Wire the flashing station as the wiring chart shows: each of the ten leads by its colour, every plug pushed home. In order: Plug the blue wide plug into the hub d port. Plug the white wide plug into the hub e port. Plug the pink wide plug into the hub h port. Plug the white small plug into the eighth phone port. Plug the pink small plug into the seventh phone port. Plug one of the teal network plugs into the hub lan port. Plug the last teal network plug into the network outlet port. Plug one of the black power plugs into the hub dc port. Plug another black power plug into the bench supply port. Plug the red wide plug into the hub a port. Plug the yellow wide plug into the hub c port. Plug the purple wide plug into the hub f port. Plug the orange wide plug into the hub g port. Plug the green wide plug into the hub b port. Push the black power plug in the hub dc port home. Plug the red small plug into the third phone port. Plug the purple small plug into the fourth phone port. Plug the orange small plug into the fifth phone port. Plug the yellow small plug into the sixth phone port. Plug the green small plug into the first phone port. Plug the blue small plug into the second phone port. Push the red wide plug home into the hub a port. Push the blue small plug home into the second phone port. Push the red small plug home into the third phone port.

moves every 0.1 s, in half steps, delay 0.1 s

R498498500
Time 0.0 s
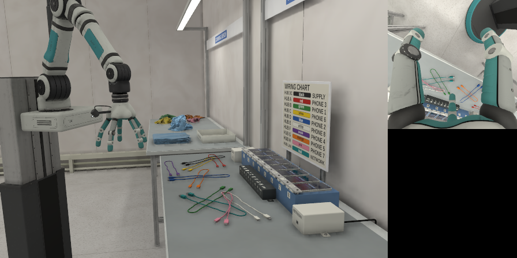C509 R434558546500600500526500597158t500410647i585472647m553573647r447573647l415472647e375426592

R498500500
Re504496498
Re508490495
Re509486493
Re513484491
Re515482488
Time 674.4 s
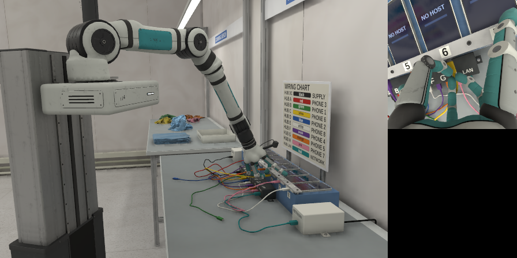C509 R574607590543590510417543464010t500488632i610465632m508511633r492510633l391464633e499471540

R504496500
Rm492496494r508501497
Rm492495494
hold
Rm492494493
Rr509500496
R502496498502500498500
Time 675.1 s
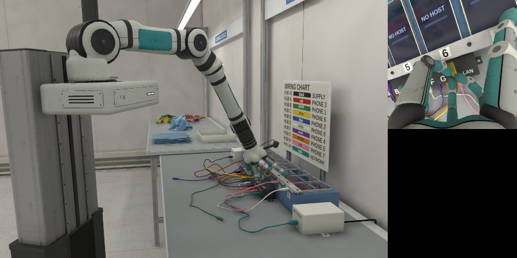C509 R574607590543590510417543464011t500488633i610465632m508512634r492511633l391464633e499472540

R502496498502502498500r509499496
R504494500502504498500m492493492
R506494499504506496500r509499495
R508492499506506495500r510499495
R508492501506506495500m492492492r510498495
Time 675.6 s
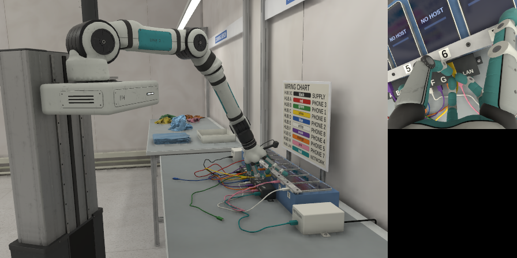C509 R575607590545589510417546468011t500487633i610465632m508512633r492511633l391464633e499471540

R510492501505508493500
R510492501505508493500m491491491
R510492499506506495500r510496495
R510492499504504496500m491490490r510496494
hold
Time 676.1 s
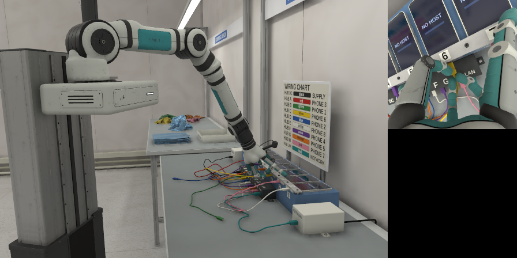C509 R575606591549587511417550475012t500487633i610465632m508512634r492512633l391464633e499471540

Rr511496494
Rm490490490r511495494
hold
Rt500499500m491490490r510496494
R508492499502504498500m491491490
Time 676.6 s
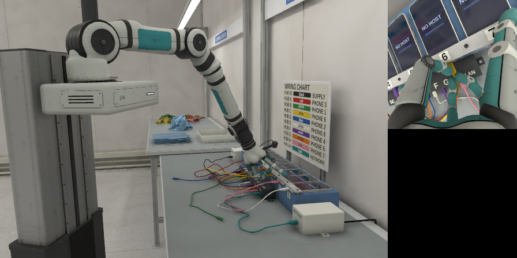C509 R576606590549586510417550475011t500487633i610465632m509511633r492511633l391464633e498471540

R510492499504508496500
R510494499505510493500m491491489r509497494
R510494499507514493500
R512494499505512491500
R514494501503508492500
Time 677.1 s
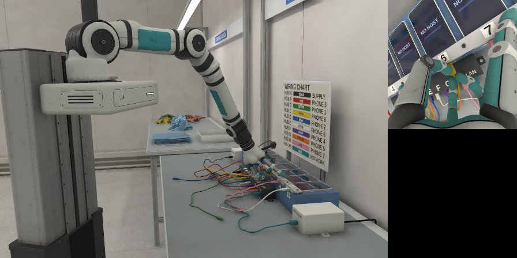C509 R576606590553584509417554485012t500486633i610465632m509511632r493512632l391464633e498472541

R518490502503504494500
R522488502m490491491r508496496
R522488502502500496500
R522490502r507494495
R522494502
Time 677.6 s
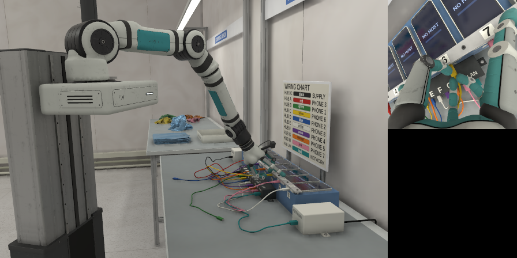C509 R577605590556583508418556487015t500486633i610465632m509514633r493514633l391464633e497473542

R522496502m490487490r507493495
R522496502r507492495
hold
Rm490486490r507492495
Rr507491495
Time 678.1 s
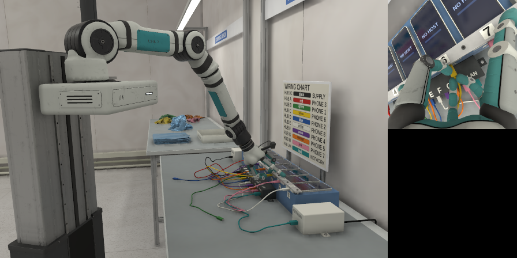C509 R577606590556583508418556487015t500486633i610465632m509514632r492514633l391464633e497473542

Rt500499500r506492495
R512494501t500495499m493489490r504495495
R498496498t500492500m495493492r501498496
R496496498t500490500m498497493r499503497
R500494498m499500494r498506498
R500490498m501501496r497507500
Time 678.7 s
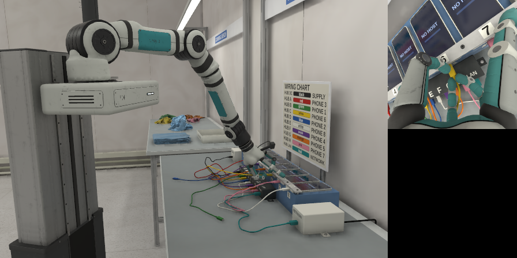C509 R577606590556582508419557488017t500479633i610465632m508512630r491511630l391464633e497472542

R498486498m501502497r497507501
R496480498m502502499r497506502
R496474498m504505504r497503503
R490472497m504506506
R479470494m504505505
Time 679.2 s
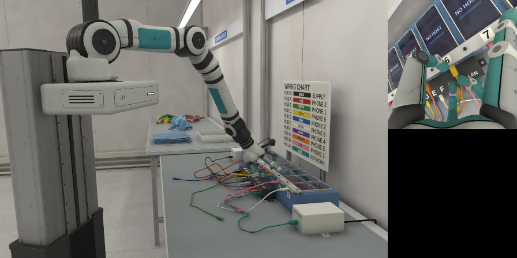C509 R577602591557582509419558488029t500475633i610465632m511515627r487520631l391464633e497469542

R473468493m502503503
R469470493
R475478494
hold
hold
